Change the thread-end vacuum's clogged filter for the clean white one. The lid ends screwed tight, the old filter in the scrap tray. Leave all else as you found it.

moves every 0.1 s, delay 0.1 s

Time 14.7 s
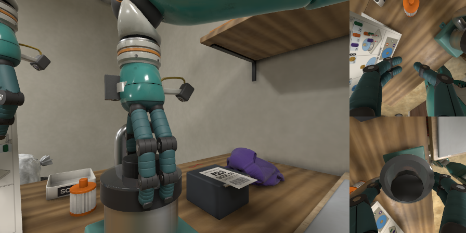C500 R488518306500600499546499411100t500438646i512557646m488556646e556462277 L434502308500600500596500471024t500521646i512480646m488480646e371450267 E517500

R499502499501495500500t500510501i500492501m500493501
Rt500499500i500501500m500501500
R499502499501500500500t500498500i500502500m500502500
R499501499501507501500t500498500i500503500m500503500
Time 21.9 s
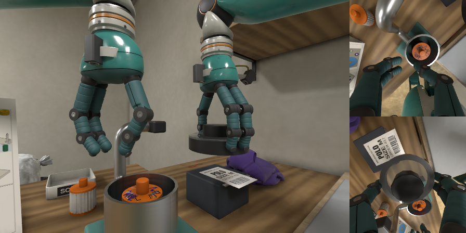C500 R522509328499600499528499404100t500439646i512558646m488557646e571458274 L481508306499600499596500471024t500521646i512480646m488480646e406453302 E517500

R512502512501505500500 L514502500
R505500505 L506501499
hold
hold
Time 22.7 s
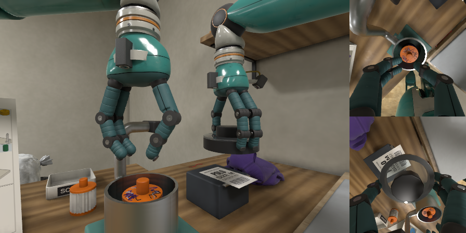C500 R528510334500600500520500402100t500439646i512558646m488557646e571459274 L488510306500600500596500471024t500521646i512480646m488480646e413454305 E517500

L504516502
L503518501
L502517501t500496500i500504500m500504500
L501514500t500495500
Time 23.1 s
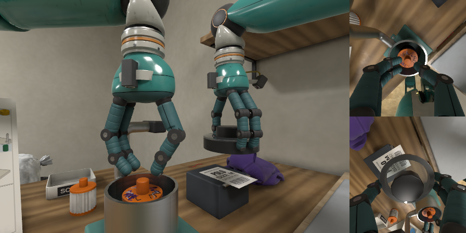C500 R528510334500600500520500402100t500439646i512558646m488557646e571459274 L490516307500600500596500471024t500521646i512480646m488480646e414457306 E517500

L501510500t500495500i500504500m500504500
L500505500t500495500i500504500m500504500
L500502500t500495500i500504500m500504500
Lt500495500i500504500m500504500
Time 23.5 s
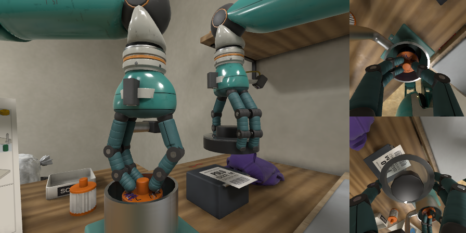C500 R528510334500600500520500402100t500439646i512558646m488557646e571459274 L490521307500600500596500471014t500515646i512485646m488485646e415459307 E517500

Lt500499500i500504500m500500501
Lt500498499i500501500m500501500
Lt500495498i500503499m500504499
Lt500491496i500505497m500507497
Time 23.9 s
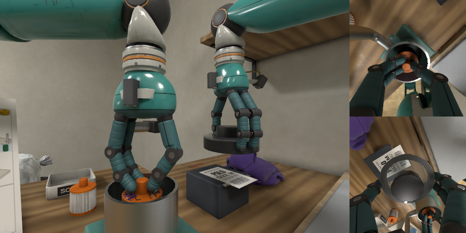C500 R528510334500600500520500402100t500439646i512558646m488557646e571459274 L490521307500600500596500471010t500513646i512487647m488486647e415459307 E517500

Lt500492497i500504498
Li500505498
L500497500
L500493500
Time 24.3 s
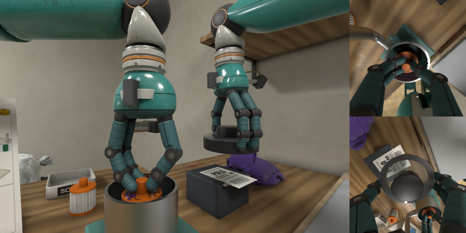C500 R528510334500600500520500402100t500439646i512558646m488557646e571459274 L490521307500600500596500471008t500512645i512488646m488487647e415459307 E517500

L500485500t500492497
L499477500m500507498e499485496
Rt500526500 L496468500
L492462501i500506498
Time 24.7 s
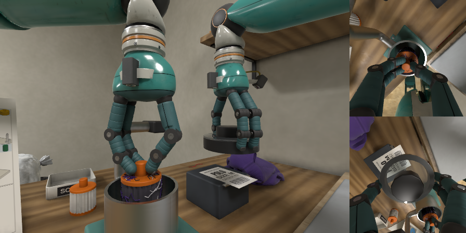C500 R528510334500600500520500402100t500439646i512558646m488557646e571460274 L490513307500600500596500471008t500512645i512488646m488487647e415456306 E517500

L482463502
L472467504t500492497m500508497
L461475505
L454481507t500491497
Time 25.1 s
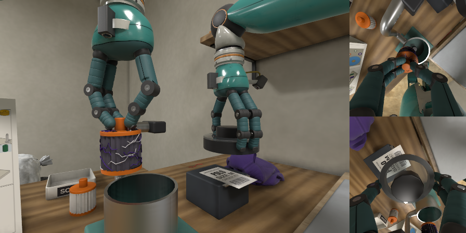C500 R528510334500600500520500402100t500439646i512558646m488557646e571460274 L480498308500600500596500471007t500512645i512488646m488487647e408449301 E517500

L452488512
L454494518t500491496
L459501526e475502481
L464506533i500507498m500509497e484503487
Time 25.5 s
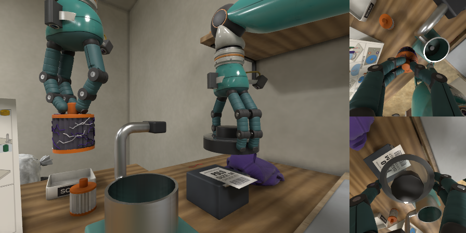C500 R528510334500600500520500402100t500439646i512558646m488557646e571460274 L460493315501600500596499471007t500512645i512488646m488487647e392449291 E517500

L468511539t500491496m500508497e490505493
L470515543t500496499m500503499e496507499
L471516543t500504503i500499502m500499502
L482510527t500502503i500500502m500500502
